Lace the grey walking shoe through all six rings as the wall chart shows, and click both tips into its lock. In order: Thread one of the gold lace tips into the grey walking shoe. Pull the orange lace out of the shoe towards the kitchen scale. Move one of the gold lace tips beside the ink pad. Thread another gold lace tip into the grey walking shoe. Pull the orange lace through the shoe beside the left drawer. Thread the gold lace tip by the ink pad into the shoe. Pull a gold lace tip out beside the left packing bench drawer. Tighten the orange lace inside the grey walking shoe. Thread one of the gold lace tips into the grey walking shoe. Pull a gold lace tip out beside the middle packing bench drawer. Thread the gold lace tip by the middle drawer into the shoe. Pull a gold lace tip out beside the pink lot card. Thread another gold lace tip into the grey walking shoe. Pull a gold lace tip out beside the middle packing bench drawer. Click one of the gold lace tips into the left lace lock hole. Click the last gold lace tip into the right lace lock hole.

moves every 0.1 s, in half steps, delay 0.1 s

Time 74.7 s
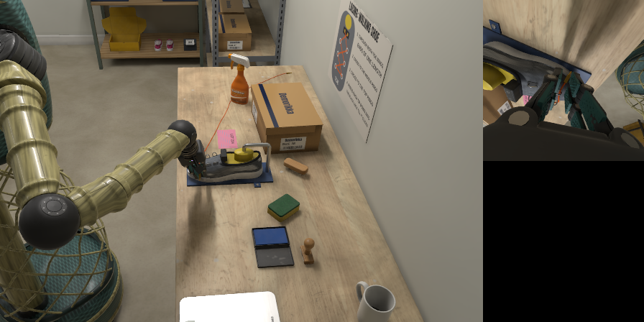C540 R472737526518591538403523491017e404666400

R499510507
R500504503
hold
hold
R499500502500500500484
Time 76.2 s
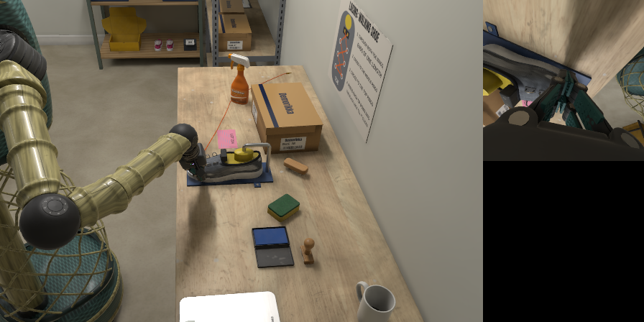C540 R473739524517591537403522490000e404666400

R491460427477494518500
R490456424473494519500e492486494
R489456429475496521500
R491466445480496517500
R494478466487496510500
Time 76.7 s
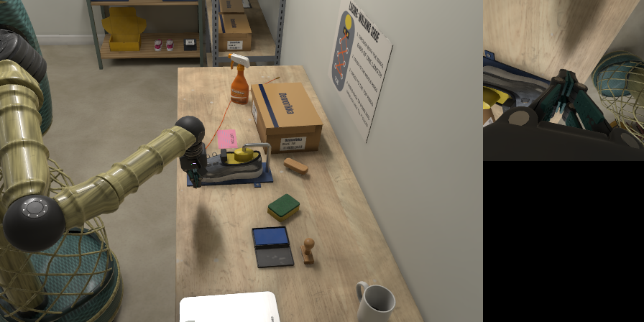C540 R470729505502598520401505484000e398664397

R497490485491498505500
hold
hold
R500498500
hold
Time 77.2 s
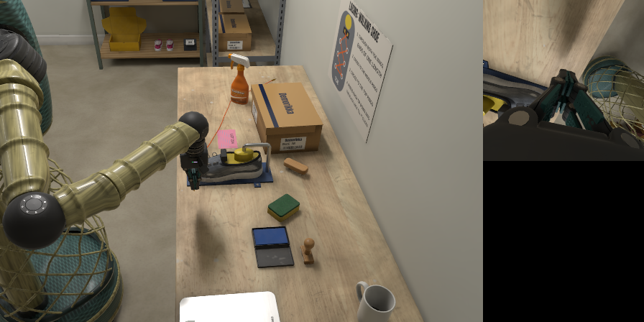C540 R470726500497599514402500482000e399662397

hold
hold
hold
hold
R496490483
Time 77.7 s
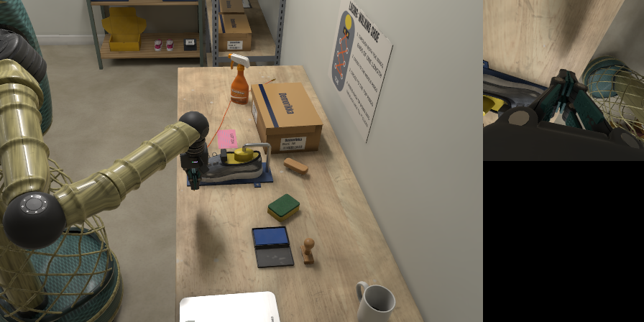C540 R470726500497599514402500482000e399662397

R492480462
R486466433498500499500
R481454411496500499500e417520478
R478448398493500499500e409522478
R479448397
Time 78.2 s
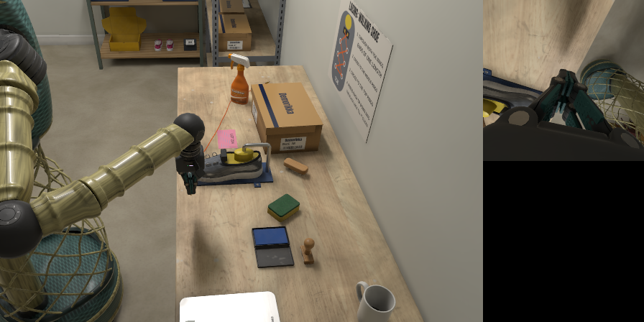C540 R467719486498599513402500482000e385665393

R481448398494500500500
R479448397493500499500
R478448395493500499500e431500492
R481448395494500500500e435500493
R482448394494500500500e444492495
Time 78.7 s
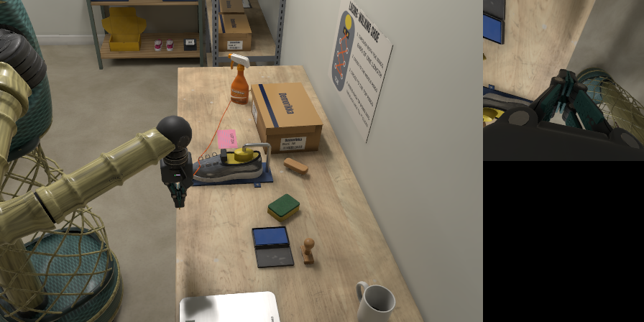C540 R462705458499600508402500482000e363668389

R479448397492500501500e447492495
R479448397493500499500e453488497
R481448398493500499500e454482496
R481450398e463482498
R483452405494500500500e470486498
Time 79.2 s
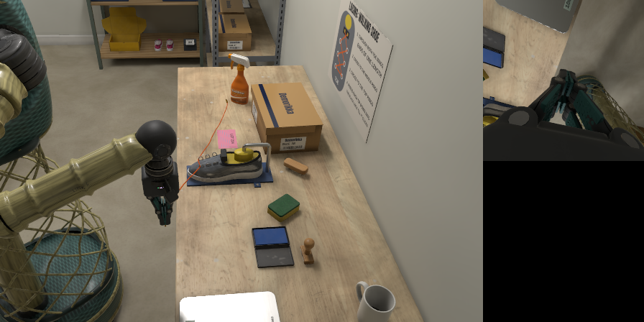C540 R456691429500600503401500483000e348665387

R485456412
R489466426
R503500459497498500500e485456493
R522536492497496500500e495426488
R537564521497494500500e515434489
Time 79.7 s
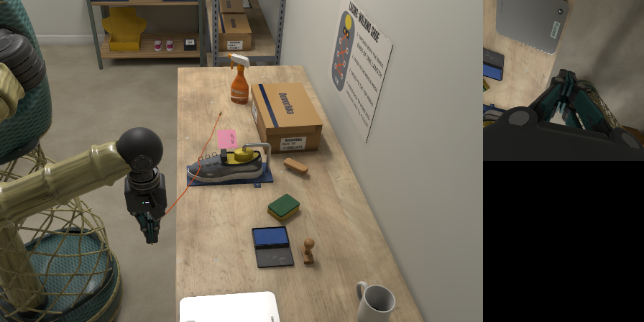C540 R454683408500600502402500482000e341659387

R544580537498494499500e535478495
R548588545498492499500e545508499
R551594548500492500500e554518501
R552590546501486498500e560518503
R552580541500474497500e557512503
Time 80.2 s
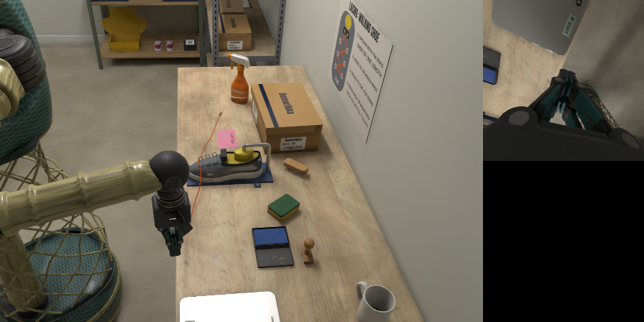C540 R466705417499600500403499476000e351653385

R550566534500460497500e557504503
R549552528501448498500e559502505
R549544523501438498500e556498505
R549540520500434497500e559496508
R547538519500432497500e556494508
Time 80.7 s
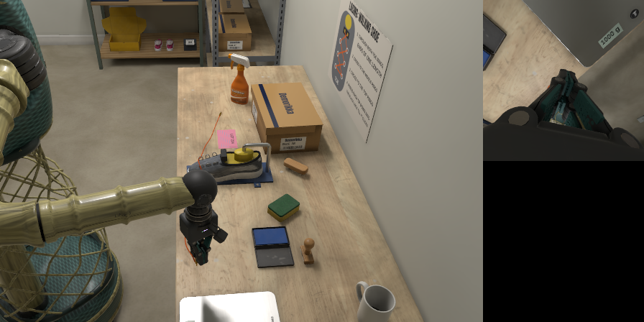C540 R480723424499600500420499440000e366654386

R544536519501430498500e558492509
R544536519500432500500e561496512
R544536519498436499500
R541540516500446497500
R537542512500460497500
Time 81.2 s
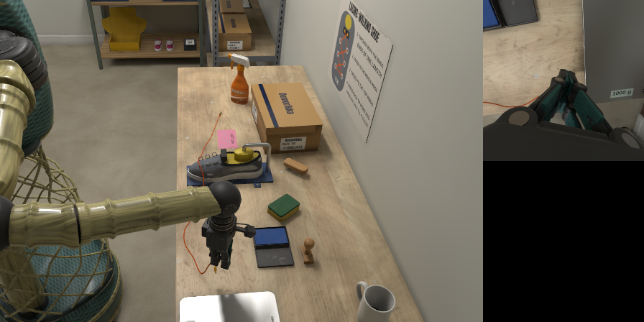C540 R494734428499600500471499404000e382652389

R521538510500476497500
R501534508
R481526507500498500500e507512504
R479512509
R488502508
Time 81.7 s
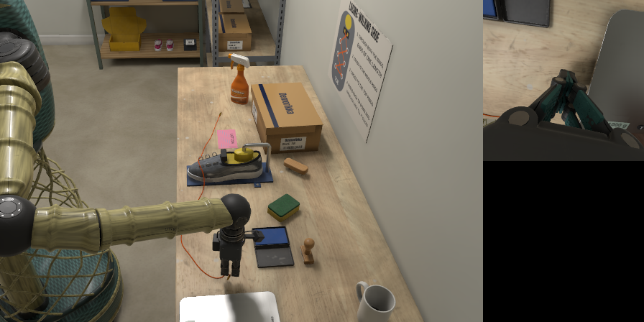C540 R498745428499600500492500400000e387651391

hold
hold
R495494503498500499500
hold
hold
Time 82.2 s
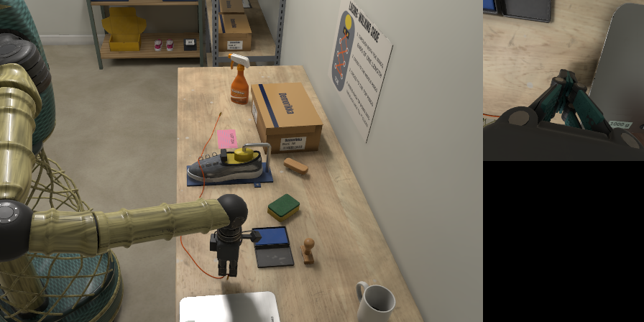C540 R497745429500600499492499400000e385651390

R499502504
hold
hold
hold
hold
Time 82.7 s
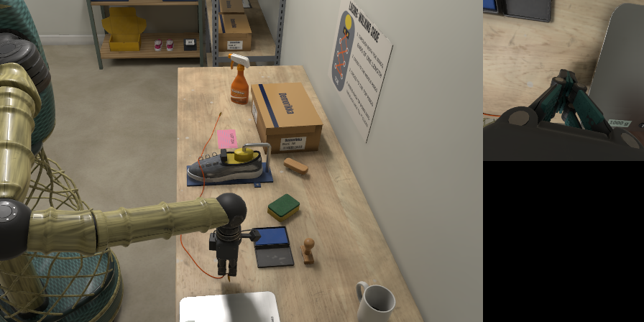C540 R497745429500600499492499400000e385651390

hold
hold
hold
R497502503502500501520
hold
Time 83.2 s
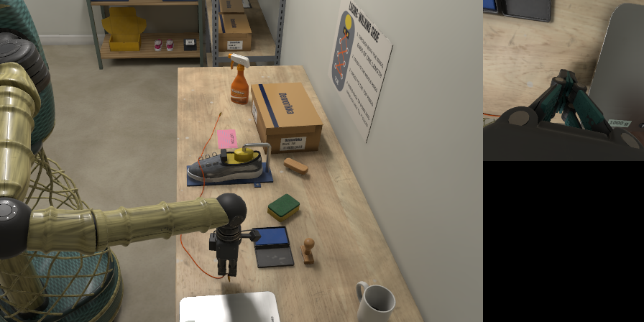C540 R497745429500600499492499400000e386652390

hold
hold
hold
R498496514500498500500
R496488533500494500500
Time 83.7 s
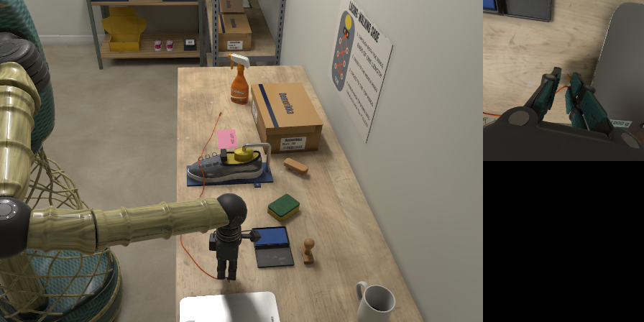C540 R497745429500600500492500400020e386652390

R496476561499488502500
R494464589499484502500
R492458606500480503500e551500517
R491456610500478503500
R491456610500480503500
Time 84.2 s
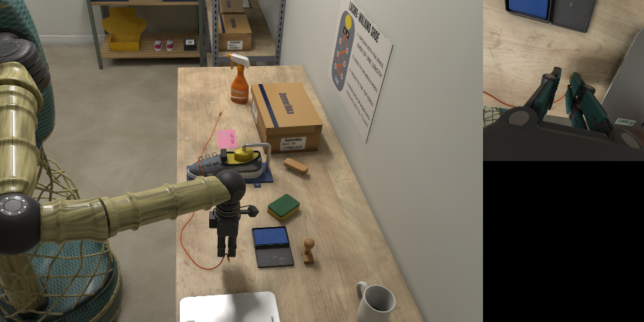C540 R496737446499600499504499400020e391650392

R491456610500480503500
R493456609502478504500
R494456607500480506503
R495456608500480503500
R494458610500478503500
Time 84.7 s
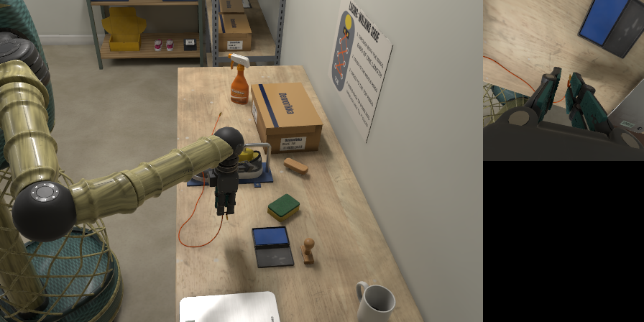C540 R494725475497600498523499403021e407647398

R494460604500480503500
R494458604500480503500
R496458604502480504500
R496458604502480504500
R495462605500478503500
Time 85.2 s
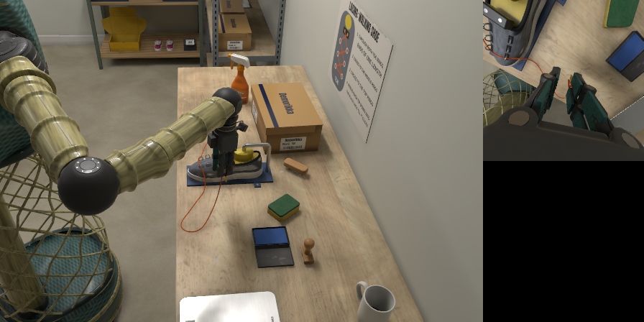C540 R492712505496600497541499409023e426642409

R495466605502478501500
R495472605502480501500
R496480604502480501500
R498490605502478501500
R498500605502478501500
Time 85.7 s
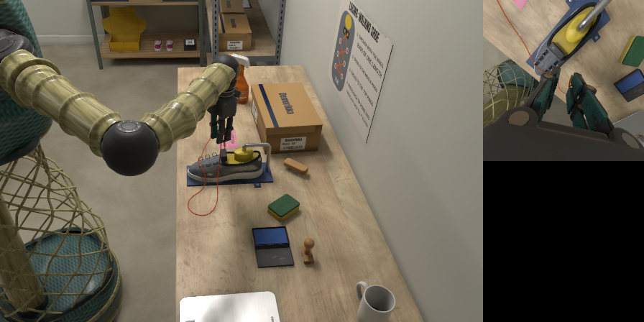C540 R490703535495600496559499419023e446635427

R498512605500478500500
R493522609500478500500
R490528612503478500500e558488598
R488534610503480500500e553496599
R488540608501480498500e549500601
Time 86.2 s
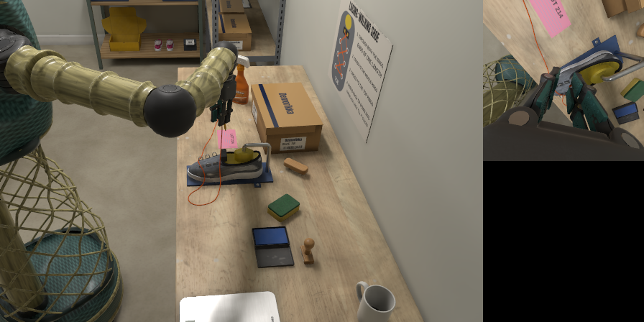C540 R489707564495600495574500433023e464628452

R491546604501480498500e543502598
R493550601503480500500e537506599
R493550601503480500500e533508604
R491548604501480498500e529512605
R491550604501480498500e524516609
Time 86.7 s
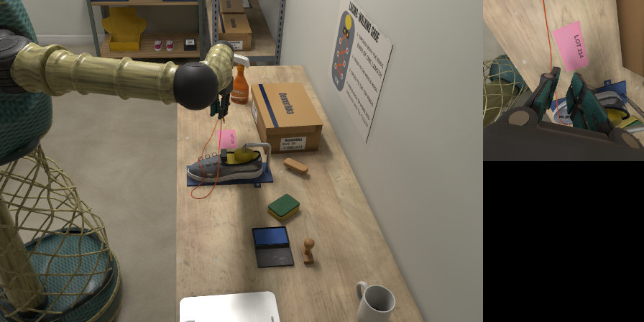C540 R487719593496600495586501448023e476629481

R491548604501480498500e519522608
R492548603501480498500e514524608
R493552599501480498500e508526606
R492556590500482500500e503532602
R494550579497486500500e498530590
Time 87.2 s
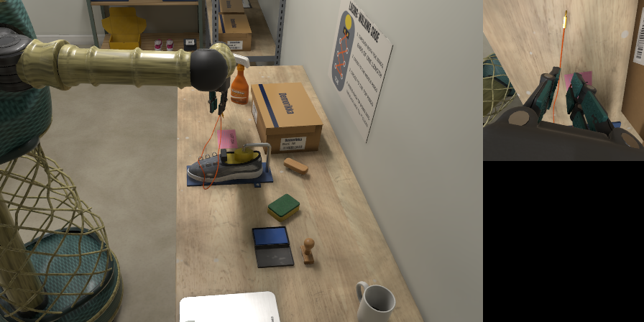C540 R485733621497600493594500466023e480635512

R494552563496488502500
R497544541497492500500
R498530524498494499500
R499516510498498499500
hold
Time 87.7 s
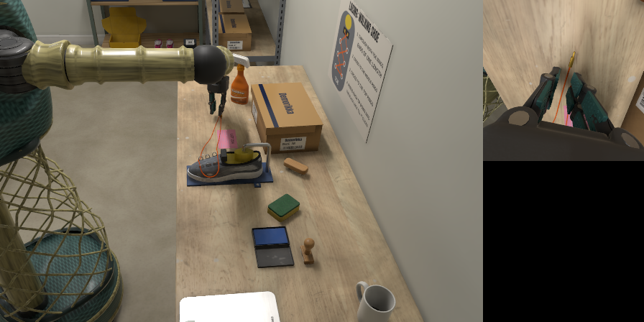C540 R484744636497599490597500475023e479641531

hold
hold
hold
R500502497
hold
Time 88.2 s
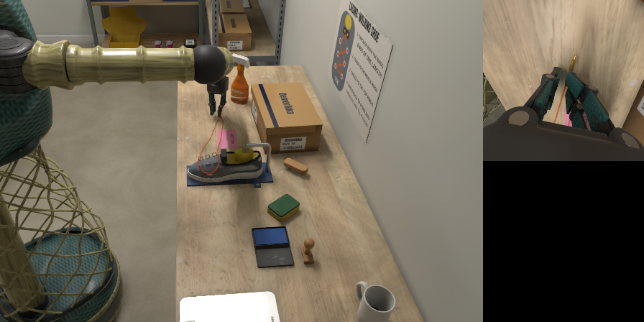C540 R484746636497599489597500475020e479642532

hold
hold
hold
hold
hold
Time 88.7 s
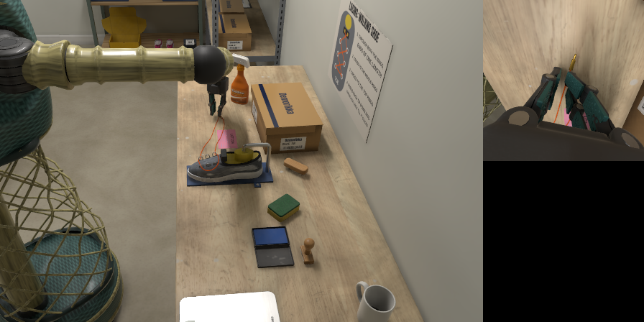C540 R484746636497599489597500475020e479642532

hold
R504508498500500500497
R507516498
R508524499e499518502
R507524501e499520502
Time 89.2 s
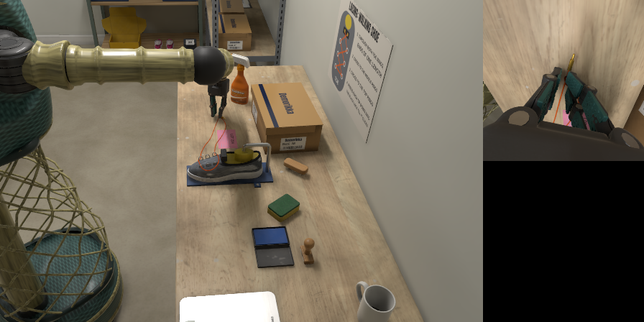C540 R485748636497599489597500475019e479642532

R503520500
R498514499
R497514500500500500497
R497514503
hold
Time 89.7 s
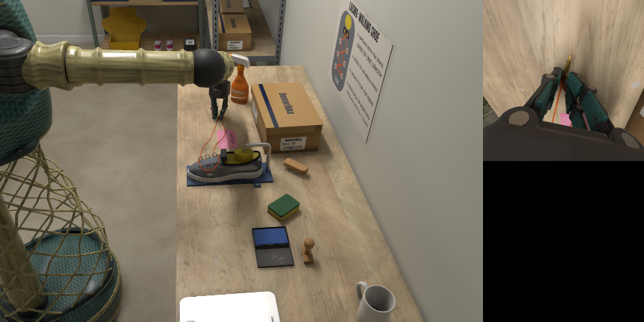C540 R486750635498599489597499475018e479644532

R495512503500498503480
R496514502
hold
hold
R500510500
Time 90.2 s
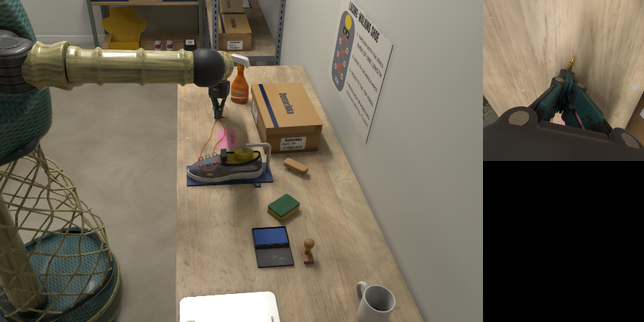C540 R485750636498599490597500476000e479645533

R500502500
R500490500
R500476500
R497470500
R497480500
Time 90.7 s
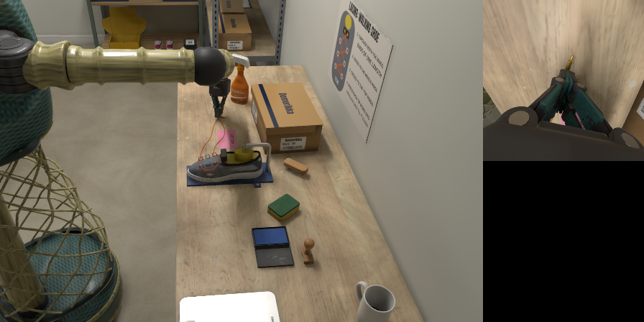C540 R486747636497599490597500475000e479643532

hold
hold
hold
R498498499500500500540
R498498499500500500540
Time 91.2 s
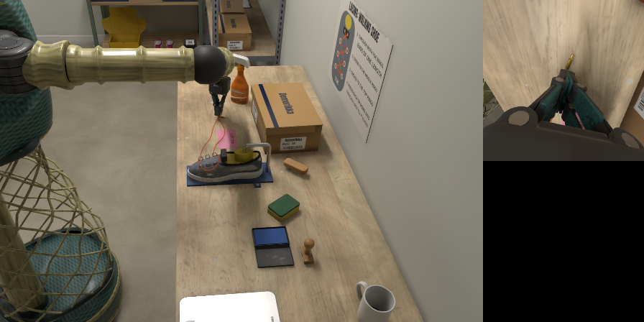C540 R486746636497599489597500476000e479641532

R500500500500500500540
R500500500500500500540
R499500502500500500532
hold
hold
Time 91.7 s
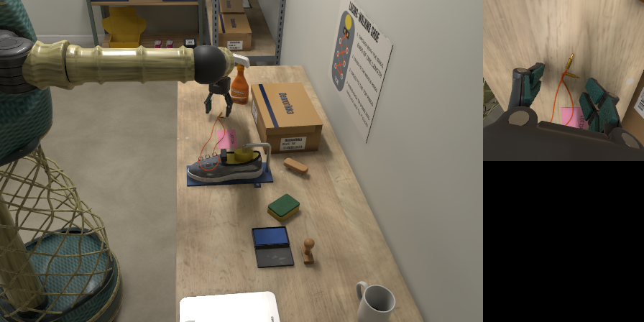C540 R485746636497599490597500476075e479641532

hold
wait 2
R503496500500514500495e500506497
R506492500501530498479
R510486498504552495500e503498481
R513484497505570494478e503498474
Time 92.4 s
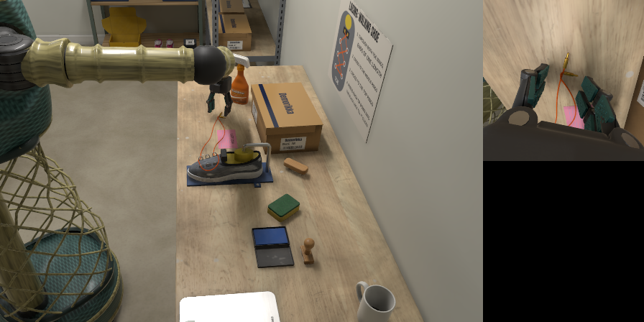C540 R486744636496600491592500460054e479641531

R514482499507576495500e502494476
R514482502507578495490e503490481
R514494499504580493500e501494483
R511502499502582491492e501500493
R513500500502580491500e501494496
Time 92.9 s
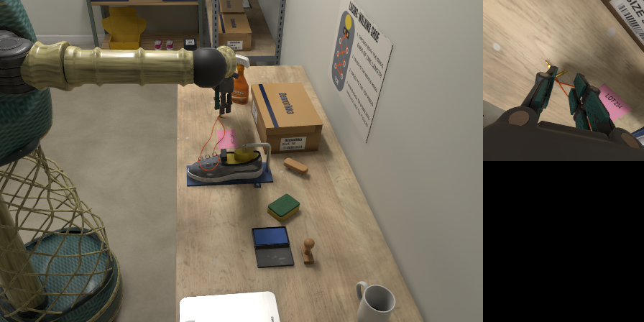C540 R490741635498600498541499409029e480641526

R510508498501578493493
R510512498501574493500e499504502
R512510502501562493500e499506504
R506528500501542496500
R500538500500522497500
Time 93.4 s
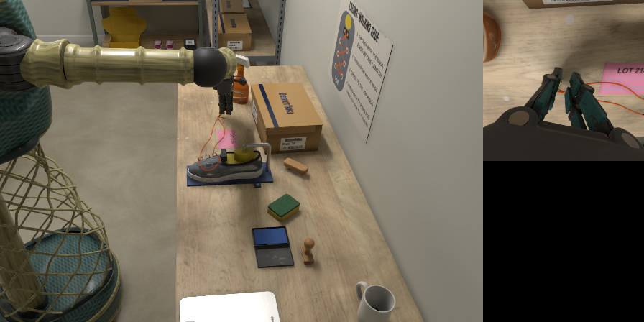C540 R494744635504600499476500403018e479640526

R500532500
R500526500
R498518499
R498510499
hold
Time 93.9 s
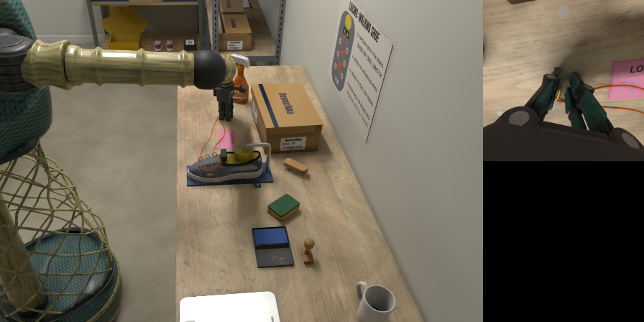C540 R494751635504600499471500404018e479644528

R500504500500500500483
hold
hold
hold
hold
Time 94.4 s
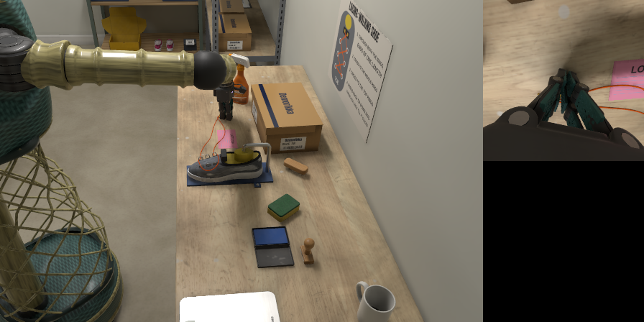C540 R494752635504600499470500404004e479644528

R500496500
R500488500
R500474500e501494493
R497466500
R497470500
R499480502
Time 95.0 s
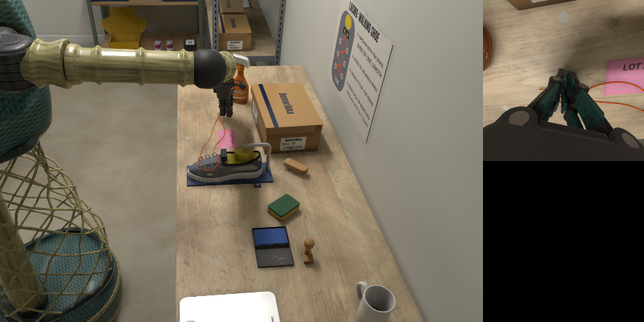C540 R494746635504600499471500404004e479642526

R500490500
R500496500
hold
hold
R495482493500504500500
R491460482500508500500
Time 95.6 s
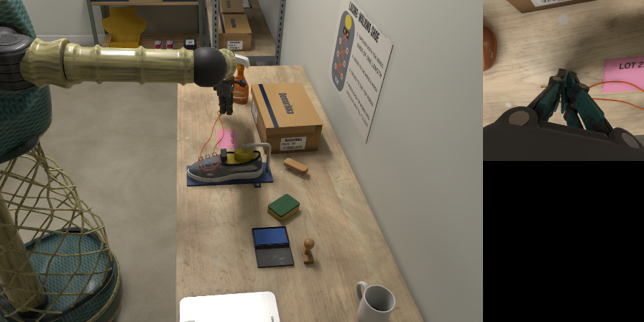C540 R494744635504600499471500404004e479640526

R486428467500510500500e504462451
R480408455500514500500e502456439
R479404441500516500500e499454429
R480412431499516502500e496456418
R483424418497514503500e492466410
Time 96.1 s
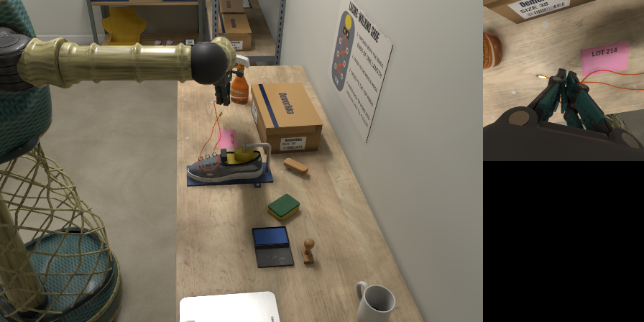C540 R490726625505600499460501408004e480630512

R485434406497512503500e487474400
R485438399499514502500e482480394
R485440396499514502500e476484391
R485442396497512500500e471484392
R485444396497512500500e465488392
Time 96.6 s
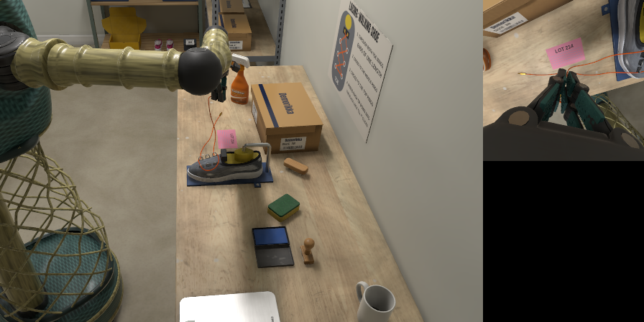C540 R486707600504600499449501414004e476623484

R485442396499512502500e461496397
R485442396497512503500e456502393
R485444396499512502500e451508396
R485448396497512500500e447514398
R486452392497512500500
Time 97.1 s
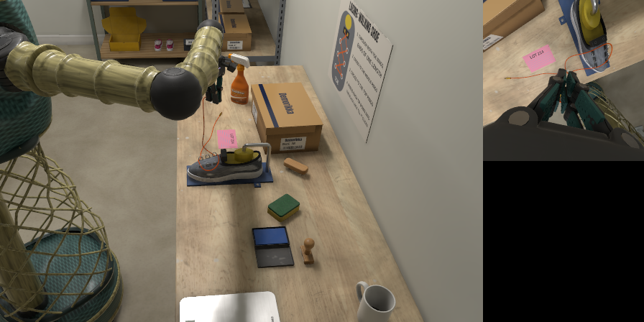C540 R482692571504600499440501420004e465623454

R486460389499510502500
R486468386499508502500
R487472385496508502500
R487476385496508502500
R487476385499508502500
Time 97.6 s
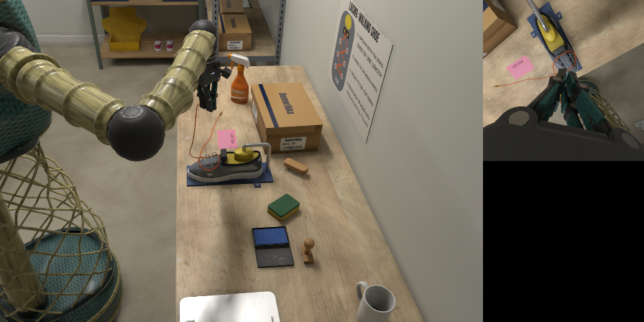C540 R479681541504600498433501426004e446631427

R485474383499508502500
R487474382497508500500
R488476383497508500500
R487476385497508500500e410546446
R487476385497506500500
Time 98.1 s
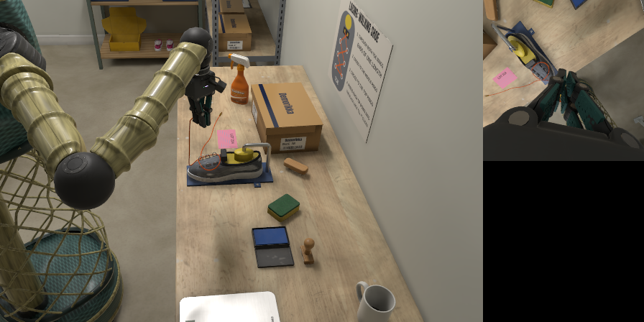C540 R476675510504600498427501431004e422646406

R487476382497506500500
R490480382499506502500
R490486382
R488490380497502500500
R488494380
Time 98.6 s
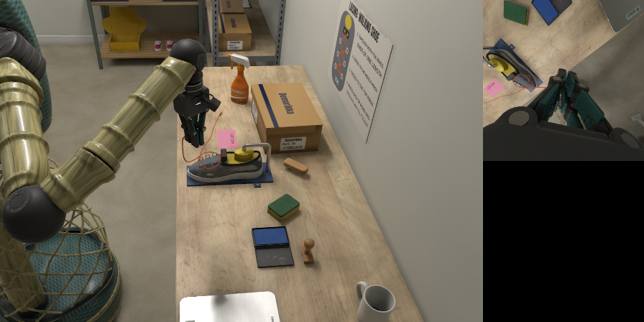C540 R473670478503600498424501435004e398658396

R490494382e421510479
R490494382e421498479
R488494380e422496481
R488494380e431494486
R490494382
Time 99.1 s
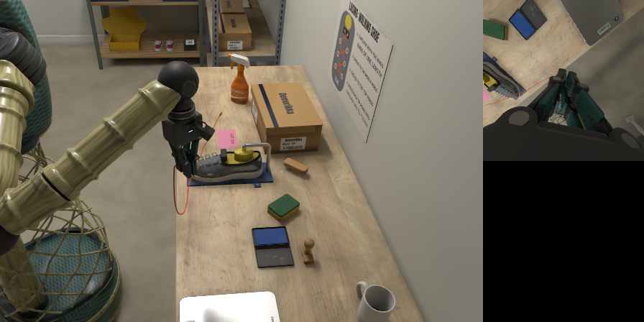C540 R470669445503600497424501435004e376662390

R492500389
R500522416497498500500e449474489
R507548448e450442485
R514570483498496499500e463442488
R518584507500494500500e484476494
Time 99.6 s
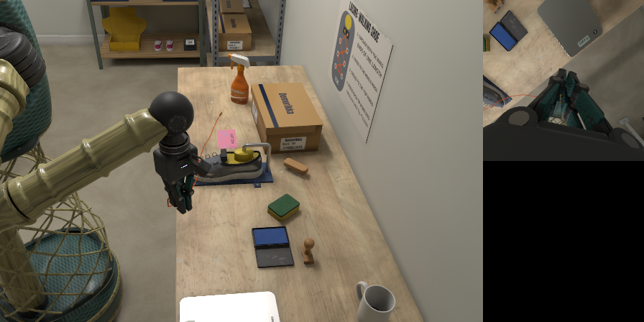C540 R469673420502600497424500435004e361656386

R522596521500494500500e503502500
R525604526500494497500e510516503
R528608526500492497500e517516504
R531608526501490498500e523514504
R542602522501484498500e537510505
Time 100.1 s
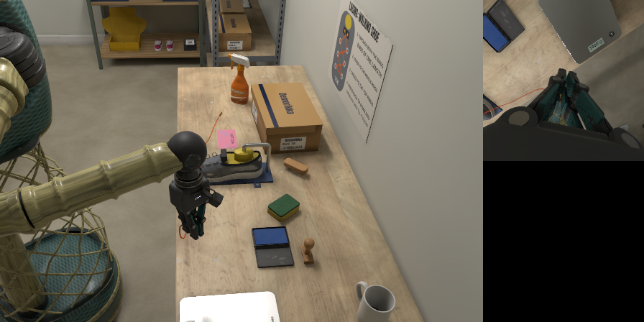C540 R476700425503600497428500431004e362655386

R557592516500474497500e553506508
R572584513498462499500e569502511
R585578511500452500500
R588578511501450498500
R586580509500452497500
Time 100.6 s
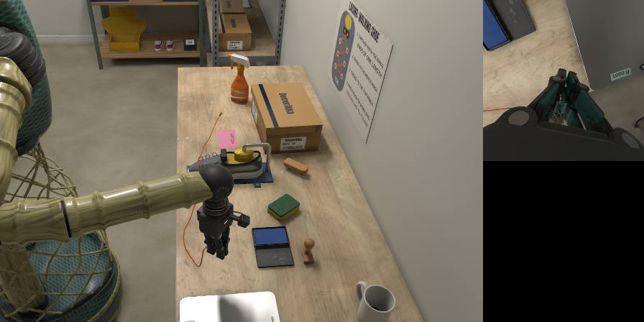C540 R493725429503600498451500413004e379656389

R574580505500462497500e579498524
R561582502500476497500e570502525
R544568500498488496500e557500522
R527546499
R513522503
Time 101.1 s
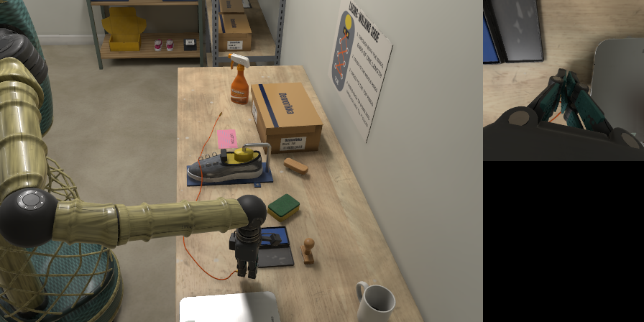C540 R512748429503600499477500403004e399654395

R502506507
hold
hold
R488492514500500500500
hold
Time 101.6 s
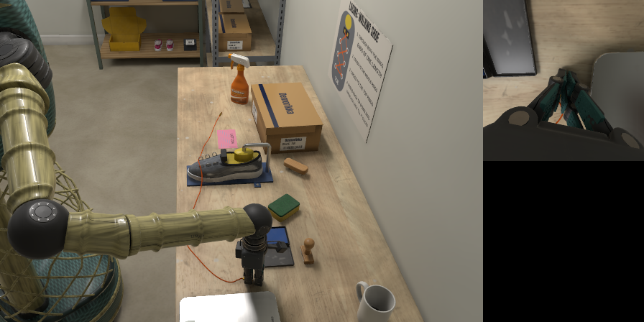C540 R516752428505600499478500403004e399654395

hold
hold
hold
hold
hold
